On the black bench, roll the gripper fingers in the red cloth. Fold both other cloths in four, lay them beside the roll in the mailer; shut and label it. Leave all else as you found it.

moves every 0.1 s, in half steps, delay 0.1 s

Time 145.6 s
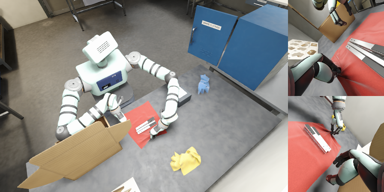C552 R451712359491599511559514421034t513516604i518563605m503563605e383671327 L501722340499600496585503553000t506456599i515456603m502452605e534677424

L491478512495500496500
L491478512495500496500
L493478513495500496500
L493478513494500495500
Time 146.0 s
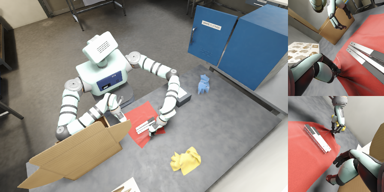C552 R451712359491599511559514421034t513516604i518563605m503563605e383671327 L499719342502600493585502553000t506456599i515456603m502453605e536676426

L491480514494500495500
L489482516494500495500
L488482517494500495500
L488482517494500495500
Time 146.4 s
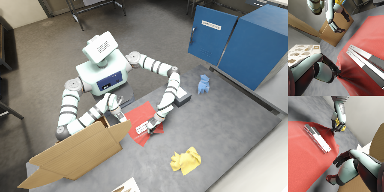C552 R451712359491599511559514421034t513516604i518563605m503563605e383671327 L497714345506599487585502553000t506456599i515457603m502453605e538672431

L488484517494500495500t510483491m502509495
L487486520494500495500
L487488520492500493500
L487490520492500493500i501513494
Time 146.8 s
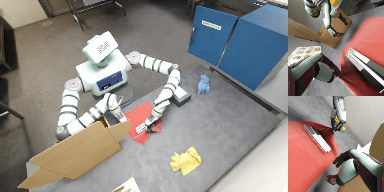C552 R451712359491599511559514421034t513516604i518563605m503563605e383671327 L495712349511598481585501553000t506456599i515457603m504452605e540670434

L487490520494500495500
L487492520492500493500
L486494521492500493500i499505497m500513494
L487496523491500494500t507486492i499502499
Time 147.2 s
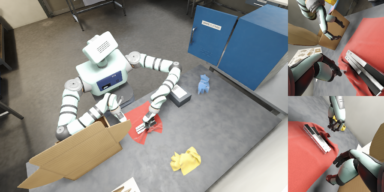C552 R451712359491599511559514421034t513516604i518563605m503563605e383671327 L493710353516596475584500554000t509453599i517467599m505450606e542669438

L487498523491502494500
L486498521491500494500
L486498521491500494500t506486492i499501499
L486498521494500495500i499501500m498515493
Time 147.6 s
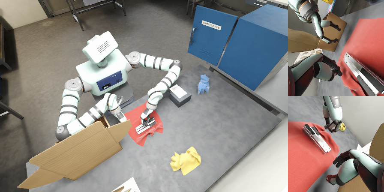C552 R451712359491599511559514421034t513516604i518563605m503563605e383671327 L490710357520593468585500553000t510452599i518467599m506449607e543669442

L489498516495500496500t506489494i499500500m498514494
L492500509t505495498i500498501m499511495
Lt505502502i500494503m501509497e500496500
Lt505509504i501490504m501506498
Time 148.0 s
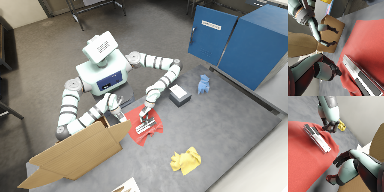C552 R451712359491599511559514421034t513516604i518563605m503563605e383671327 L489711359521592466585500553000t508454600i517464601m503450607e544668443

L498496501499500498500
Lt504506503
hold
Lt503505502
R503498498i500499500 L501496502501496502500i501495502
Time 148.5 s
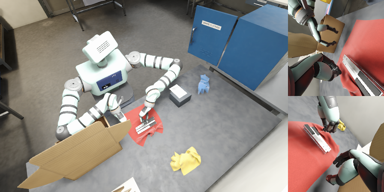C552 R451712359491599511559514421034t513516604i518563605m503563605e383671327 L489711359522591465585500553000t509456601i517460602m503451607e544668443

R507498492498502497500i500501500 L506496501502490503500t503506502
R513502485495506496500t500504500i500498500m500499500 L512498499505482506500t502508502i502494502m500503498
R520504477492510496500t500501500m500498500 L518498497507474510500t502511503i502492503m500501498
R525504473491510494500t500502500m500499500 L520498497507470510500t502515503i502490503m500498499
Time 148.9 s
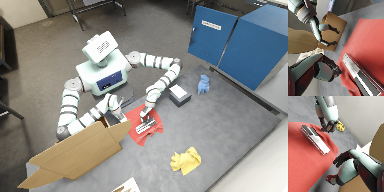C552 R454713356493599509557511418032t513517604i518562605m503562605e384672327 L491711359521593470579502562000t509458601i518458603m503452606e544667444

R527504472491510494500t500505500i500496500m500498500 L520498497507468510500i501493502
R525504473491510494500t500501500i500499500m500501500 L520498497507468512500t501510501i500494501m500495500
R525504473491510492500t500504500i500497500m500499500 L520496497507468512500t501504500i499497500m500497500
R525506473491510492500t500499500i500499500m500498500 L522496496507468510500t501505500i499495500m500495500
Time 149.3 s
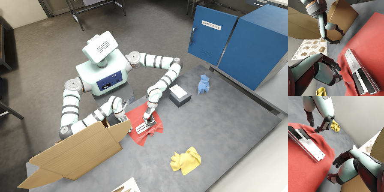C552 R460714350497600503551504414027t513520604i518559605m503561605e387673328 L495711358519596480564503577009t511472604i520450605m503450605e544667444

R525508473491510494500t500502500i500498500m500499500e516524505 L521498494507468510500t501503500i499497500m500497500
R523506475492508496500t500499500i500501500m500498500 L519500495507468510500t500505501i499496500m500495500
R522506476496508498500i500501500 L520500497507468510500t501503501
R521506479499508498500i500501500 L520500497507468510500t501504501i499496500m500496500
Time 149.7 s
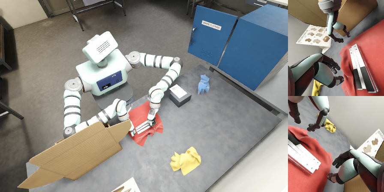C552 R466717343501600497544497410025t513521604i518558605m503559605e391677329 L501711357514599491539503592020t512477604i518445605m503445605e544665444

R521506479499508498500 L519504495507468510500
R520506480500506500500 L520510493503468510500
R519506478502506499500 L521516491499468508500
R520508477500508497500 L521522491498468507500
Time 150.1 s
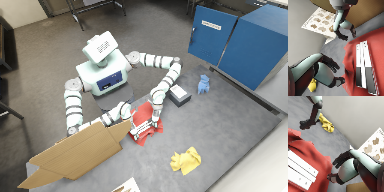C552 R471719338500600497539497408026t513520604i518559605m504558605e394679330 L506714356508600498515501599026t513480605i518441606m503442605e544666444

R521508479499506498500 L520524490498466507500
R520506480500506500500 L519524488498468507500
R517506482500506500500 L517522489496470505500
R512504486499504498500 L511516494496478505500
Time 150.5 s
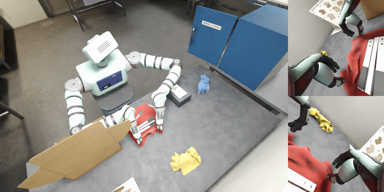C552 R476721333500600498534498406026t513520604i518559605m504558605e397680331 L510720353502600497490503599026t513480605i518441606m503442605e543670442

R507502492499504498500 L506508498498486504500
L502500499
hold
hold
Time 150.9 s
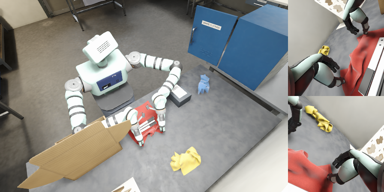C552 R478722331501600497532497405026t513520604i518559605m504558605e398681332 L512722352500600497481503598026t513480605i518441606m503442605e543671442

hold
L498498501
hold
R496496501
hold
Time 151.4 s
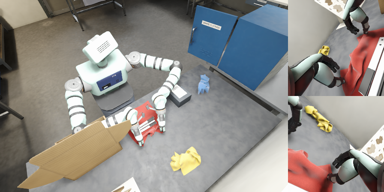C552 R478722331501600497532497405026t513520604i518559605m504558605e398681332 L512722352500600496481504598026t513480605i518441606m503442605e543671442

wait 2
R500498503 L498498501
R500502503m500501500 L498502501t500499500i500501500m500501500
R500508503t500504500i500498500m500499500 L496506501
R500510503t500501500 L496510501i500502500
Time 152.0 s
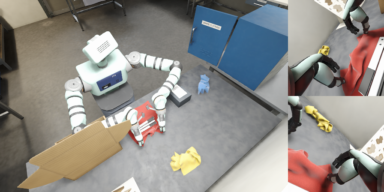C552 R478723331501600497532497405026t513520604i518559605m503559605e398682332 L512723352500600496481504598025t513480605i518442606m503442605e543672442

R500512503t500503500m500499500 L496514501i500501500
R501512504t500499500m500499500 L496514501
R500510503 L497510502
R500508503 L497506502
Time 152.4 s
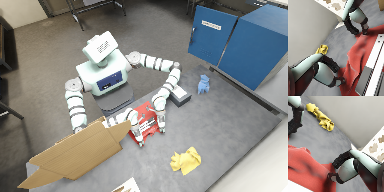C552 R478726332501600497532497405022t513522604i518557605m504558605e399683333 L511726352500600497481503598024t513479605i518443606m503442605e543674442

R500506503 L497506502
R498504501 L498504501
R497502500 L498504501
R497502500
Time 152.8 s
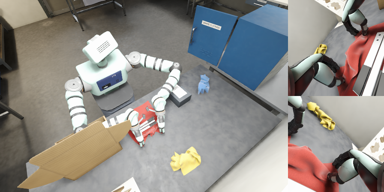C552 R479728332501600497532497405023t513522604i518557605m504557605e399684333 L511727352500600496481504598024t513479605i518443606m503442605e543674441

Lt500500499
L500504500
hold
Rt499500500
Rt499501500i500498500m500498500 Lt500499501i500502500m500503500
R498502501t500504500i500497500m500499500 Lt500497500i500504499m501501500
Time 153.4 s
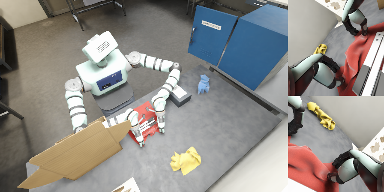C552 R479728332501600498532497405022t513522604i518557605m504557605e399684333 L511727352500600497481503598023t513479604i518443606m503443605e543674441

Rt501514497i499491498m500496499 Lt501487497i500510497m501505498
Rt502524492i499485495m500493498 Lt502477492i499516494m501508497
Rt502524491i499485494m500491497 Lt503477492i499515495m500508497
Ri500489496m500493498 Lm500506498
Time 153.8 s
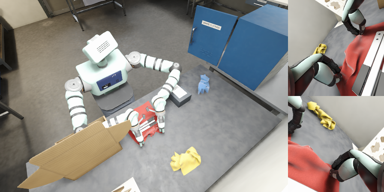C552 R479728332501600498532497405000t514539600i517546602m504550603e399685333 L511728352500600497481503598000t513464600i517454602m504450602e543675441

Rt501508497i500493498 L498496504i500509497m500504499
Rt502504499i500494499m500499501 Lt501495498i500507498m500502500
Rt501500501i500496499 L497498502t501499500i500505499m500501501
Rt501499501i500497499 Lt501500501i500505499
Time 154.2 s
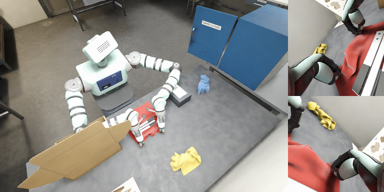C552 R479728332501600497532497405000t513538601i517546603m504547603e399685333 L511728352500600496481504598000t513461600i517455603m504454602e543675442

R497498502t500498501i500498500m500500501 Lt501500501m500500501
Rt501500501i500497500 Lt501497500i500506499m500501501
Rt501507498i500493498m500498500 Lt502491497i500509497m500503500
Rt502513495i499490496m500495499 Lt502488495i500511496m500505499
Rt502517491i499487494m500494497 L498500504t503485493i499513494m500506498
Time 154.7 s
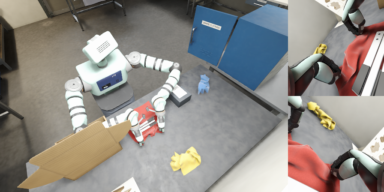C552 R478728332501600497532497405000t513538602i518545604m504546604e399685333 L511728352500600496481504598000t512462601i517456604m504455603e543675442

Rt503516492i499487494m500494498 Lt503485492i499514493
R497500502i499486494 Lt503485493m500505498
Ri497489495
Rt503512494m501495498 Lt505485493i500514494m500505498
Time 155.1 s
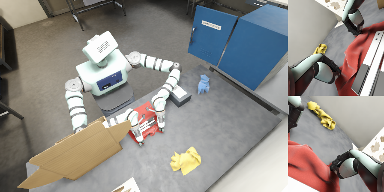C552 R478728332501600497532497405000t512544599i518540602m503543603e399685333 L511728353500600496481504598000t510460601i516457604m503456603e543675442

Rt502490505i501505503m501501502 Lt503507504i502498502m500499502
Rt501492505i499502503m500499502 Lt503504504i502501502m500502502
R498498501t501494505i499501502m500498502 Lt502503503i500502500m500503501
Ri499498500m500497501 Lt501499501i500504499m500505500
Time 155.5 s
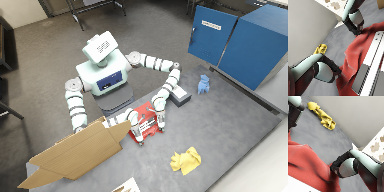C552 R478728332501600497532497405000t511541602i518542605m503543605e399684333 L511727353500600496481504598000t511463604i518457606m503457605e543674442

Rt502499502i500496499m500495500 Lt501497501i500505499m500505500
Rt502502500i499497499m500498499 Lt501496500
Rt503510495i498490496m501495497 Lt502494499i499504499m501503499
Rt504520490i497484492m501492495 Lt503483494i498512495m501507497
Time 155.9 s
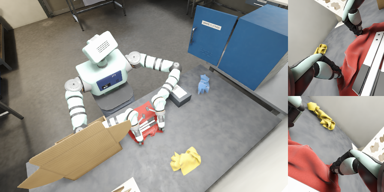C552 R478728332501600497532497405000t511541604i518542605m503541605e399684333 L511727353501600496481504598000t511463605i518458605m503460606e543674442

Rt505523488i498481490m501490495 Lt504473488i497518491m502510494
Rt505522488 Lt505470485i497520489m501511494
R498498501i498485492m502491496 L498498501t505472486
Lm502509495
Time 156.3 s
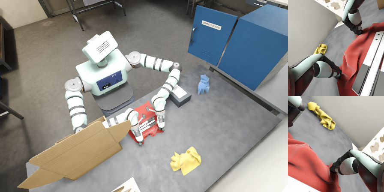C552 R478728332501600497532497405000t512542603i518538604m506541605e399684333 L511727353501600496481504598000t511459604i518461604m503462605e543674442

Li497517491
R498498501m499491495
hold
hold
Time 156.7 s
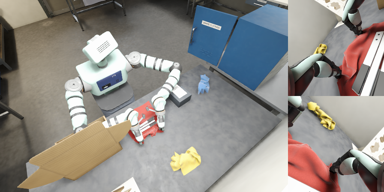C552 R478728332501600497532497405000t512542603i518538604m505541605e399684333 L511727353500600496481504598000t512458604i518460605m503462605e543674442

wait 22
R498496501 L498496501
R498494501 L498494501
R498490501 L498490501
R497488502 L497486500
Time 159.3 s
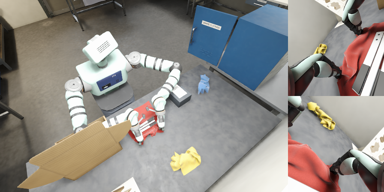C552 R479727332501600497532497405000t510544602i518538604m502540605e399684333 L511727353500600497481503598000t511458604i518461605m503462605e543674442

R497486502 L497486500
R498484501 L498486501
R498484501 L498484501
R498486501 L498486501
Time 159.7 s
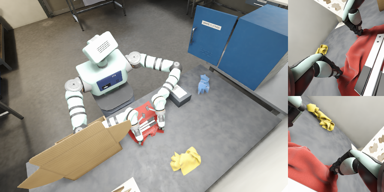C552 R478725332501600497532497405000t510544602i518538604m502540605e399683332 L511725353500600496481504598000t511458604i518461605m503462605e543673442

R498490501 L498490501
R496492501 L498492501t501505501i499498501m500497500
hold
R498496501t502495501i500502500m502501500 Lm500497500
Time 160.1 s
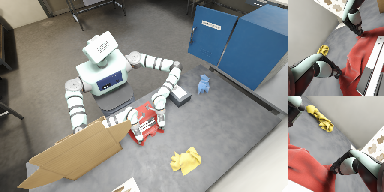C552 R478723332501600497532497405000t510544602i518538604m502540605e399682332 L511723353500600496481504598000t511459604i518459605m503461605e543672442

Rt501494501i501503501 Lt501504500i501500500
Rm501501501 Li501500500m500498501
Rt500498500i501500500m500499500 Lt500503500
Ri501500500 Lt500503500m499498501
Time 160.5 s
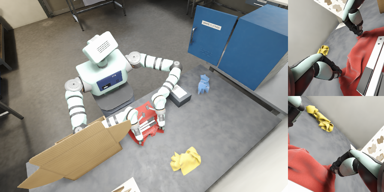C552 R478723332501600497532497405000t511542602i519540605m503541605e399682332 L511723353500600496481504598000t511461603i519458605m503459605e543672442

Rt499498500
Ri501501501 Lt500502500i501499500
Rt499498500 Li501500500
Ri501502501 Lt500501500
Rt498497500
Ri501502501 Lt499501500
Ri502502501m500500501 L496496501
R495494504t498496500i502503501m500502501 L497494500500502500500t499503500i501497501m499497501
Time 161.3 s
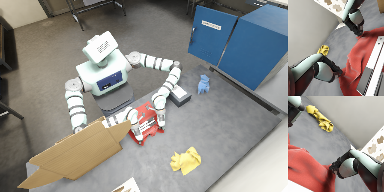C552 R478723332501600497532497405000t512541601i520539605m503541605e399682332 L511723353500600496481504598000t511461602i520459605m502459605e543672442

R494490505t497492501i502506502m499504501 L497490500500506500500t499506500i501495501m499496501
R489484506500498500500t497488501i502511503m499509501 L496486498500512500500t499512501i501489502m498491501
R486480508503496500500t497490501i501508502m499506501 L495482496502516499500t499508501i501494501m499495500
R484478509503496500500t499491501i500508501m500507500 L494480495502518499500t500509501i501489502m500492500
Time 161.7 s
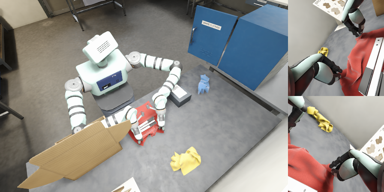C552 R477721333501600498534498406003t509532602i522548607m502547606e397680331 L511721352500600497489503599003t510470603i520454606m501453606e543671442

R483478511503496500500t501496501i499503500m501503500 L492480493500520500500t501502501i500495500m501498500
R481478512504496502500t502495501i499506500m501505500 L492482493500520500500t501506501i500492499m501493500
R479480516502496503500t502497501i499503499 L492484493500520500500t501501501i499496499m501499500
R476486521504494502500t501496501i499503499m500504500 L490488493500526500500t501506501i499492499m501493500
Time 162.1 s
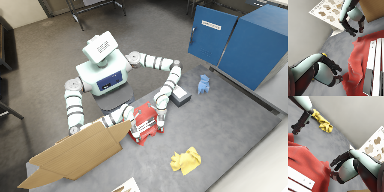C552 R473717336500600500537500407013t511526603i521553607m503552606e395677330 L510718350500600497505503600013t511474604i520450606m502447606e543669441

R474490525504492502500t501497501i498502499m500503500 L487490493500530500500t501501500i499497499m501499499
R473490528504490502500t501497501i498503500m500504500 L486494491500532500500t501506500i499493500m501494500
R472492529504490502500i498503500 L486496491500534500500t501500500i499499499m501500499
R470494530505490504500t501497500i499503499m501504499 L486498491500534500500t501506500i499494500m501494500
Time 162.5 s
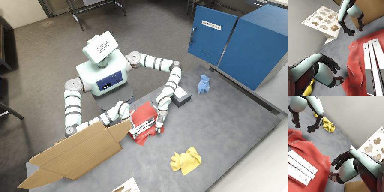C552 R468715341499600502542503409019t512523604i519555606m503555606e392676329 L507717348500600498526502597021t512478604i519444606m503444606e543670440

R472492529505490504500t501498500i499501499m501502499 L484498489500534500500t501501500i499499499m500499499
R473492531505490504500t501496500i499503499m501503499 L484498489500534500500t501507500i500493500m500493500
R472492529505492504500m500502500 L484498489500534500500t500502500i500498500m500498500
R472494529505492504500t500496500i500504500m500504500 L483498491500534500500t500507500i500493500m500493500
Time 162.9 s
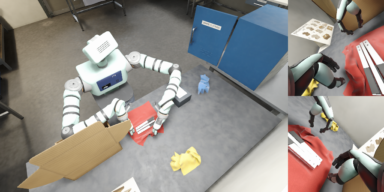C552 R462714348496600506549507413025t513520604i518558605m504558605e388674328 L504717346499600498550502586029t513482604i518440605m503439605e541673436

R472494529504490502500i500503500 L483498491499534498500t500502500i500498500m500498500
R472492529504490502500t500496500i500504500m500504500e486504498 L483498491499534498500t500507500i500493500m500493500
R472492529505490504500e489504499 L484498492500534500500t500502500i500498500m500499500
R472494529505492504500t500496500i500504500m500503500 L486498491500532500500t500507500i500493500m500494500
